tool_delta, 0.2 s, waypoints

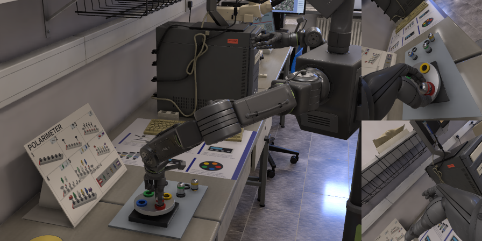R 311 399 1892, -89 15 -42, -42 6 91, 81, tips 13 -10 103, 18 89 104, 3 90 105, -11 90 102, -24 88 86. L -65 780 1340, 2 98 -20, 9 -20 -98, 31, tips 13 -18 104, 20 -61 105, 6 -61 105, -9 -34 55, -18 -33 49. Base. Camera 871, 0 36 93, 100 0 0

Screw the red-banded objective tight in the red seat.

R500501500 L501498498501513436499t500500500i500500500m500500500r500500500l500500500 B500500500
